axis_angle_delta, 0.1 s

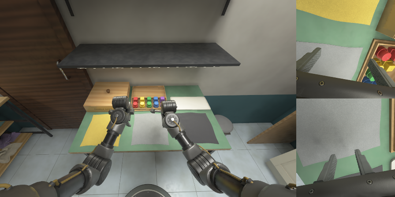R 548 -110 845, 15 0 -99, 99 0 15, 43. L 574 124 876, 24 -10 -97, 97 -2 24, 110. Base. Head 0 46. Camera 131 0 1515, 70 0 -72, 0 -100 0

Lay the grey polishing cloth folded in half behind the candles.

right position: 0.0 0.0 0.0
left position: -1.6 -3.1 -1.8; rotation: 0.61 0.76 0.20 4.9
base: 0.0 0.0 0.0
head: 0.0 0.1
